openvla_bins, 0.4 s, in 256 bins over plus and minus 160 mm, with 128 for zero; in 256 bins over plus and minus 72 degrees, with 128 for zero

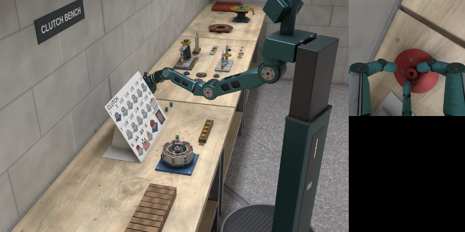R -187 -87 2327, -40 73 55, 89 46 3, 47, tips 0 -31 136, 28 16 136, -27 16 136. Base. Camera 1905, -2 -88 -47

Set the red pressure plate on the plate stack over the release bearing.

128 131 126 128 131 130 81 128 128 128 128 128 128 128 128 128 128 128 128
